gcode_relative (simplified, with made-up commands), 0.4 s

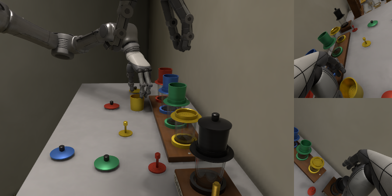R 684 -120 296, 0 0 -100, 94 34 0, 104, tips 9 -10 133, 25 112 135, 7 113 135, -11 113 131. L 626 299 73, -1 0 -100, -65 76 0, 66, tips 12 -9 134, 26 -92 136, 7 -92 136, -11 -43 71. Camera 704 -569 344, -4 95 -32, 100 5 2

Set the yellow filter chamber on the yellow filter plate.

T1 G91 G1 X0.0 Y-0.1 Z0.0
T2 G91 G1 X-0.2 Y-0.4 Z-13.7 A0.0 B0.0 C0.0 S59.2
T2 M100 (thumb) 0.9 -4.5 0.0
T2 M100 (index) 0.0 3.8 0.0
T2 M100 (middle) 0.0 4.8 0.0
